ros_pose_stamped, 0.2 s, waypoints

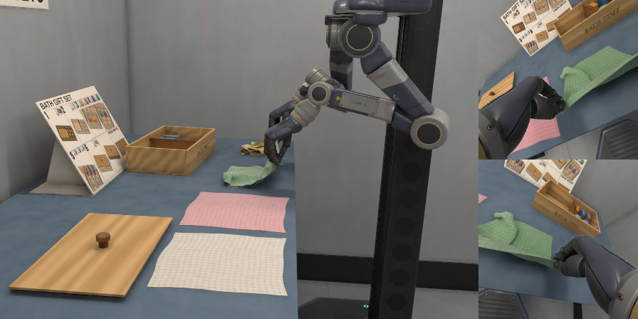R 283 -108 110, 5 11 -99, 98 -20 3, 0, tips 15 49 123, 22 55 127, 2 51 125, -12 47 122, -28 49 109. L 282 120 98, 2 -10 -99, -100 0 -2, 0, tips 14 -44 124, 22 -48 125, 6 -50 125, -13 -47 122, -28 -49 109. Base. Camera 262 1563 475, 9 -96 -26, -100 -10 2
right_pose: {position: {x: 0.2833, y: -0.1082, z: 0.1100}, orientation: {x: -0.773, y: -0.632, z: -0.053, w: 0.027}}
right_gripper: {position: 0.0000}
right_thumb: {thumb_x: 0.0145, thumb_y: 0.0490, thumb_z: 0.1231}
right_index: {index_x: 0.0222, index_y: 0.0549, index_z: 0.1269}
right_middle: {middle_x: 0.0018, middle_y: 0.0505, middle_z: 0.1255}
right_ring: {ring_x: -0.0125, ring_y: 0.0467, ring_z: 0.1219}
right_little: {little_x: -0.0280, little_y: 0.0489, little_z: 0.1094}
left_pose: {position: {x: 0.2815, y: 0.1200, z: 0.0983}, orientation: {x: 0.706, y: -0.706, z: 0.041, w: 0.030}}
left_gripper: {position: 0.0000}
left_thumb: {thumb_x: 0.0145, thumb_y: -0.0435, thumb_z: 0.1240}
left_index: {index_x: 0.0219, index_y: -0.0479, index_z: 0.1249}
left_middle: {middle_x: 0.0058, middle_y: -0.0503, middle_z: 0.1255}
left_ring: {ring_x: -0.0127, ring_y: -0.0467, ring_z: 0.1217}
left_little: {little_x: -0.0275, little_y: -0.0491, little_z: 0.1087}
base: {forward: 0.0000, left: 0.0000, turn_left: 0.000}

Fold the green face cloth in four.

right_pose: {position: {x: 0.2739, y: -0.1093, z: 0.1047}, orientation: {x: -0.773, y: -0.631, z: -0.043, w: 0.039}}
right_thumb: {thumb_x: 0.0194, thumb_y: 0.0790, thumb_z: 0.1063}
right_index: {index_x: 0.0184, index_y: 0.0306, index_z: 0.1162}
right_middle: {middle_x: 0.0049, middle_y: 0.0401, middle_z: 0.1201}
right_little: {little_x: -0.0279, little_y: 0.0488, little_z: 0.1094}
left_pose: {position: {x: 0.2718, y: 0.1197, z: 0.0931}, orientation: {x: 0.707, y: -0.706, z: 0.031, w: 0.040}}
left_thumb: {thumb_x: 0.0201, thumb_y: -0.0773, thumb_z: 0.1047}
left_index: {index_x: 0.0183, index_y: -0.0287, index_z: 0.1151}
left_middle: {middle_x: 0.0051, middle_y: -0.0397, middle_z: 0.1197}
left_little: {little_x: -0.0276, little_y: -0.0490, little_z: 0.1087}
base: {forward: 0.0000, left: -0.0002, turn_left: 0.000}
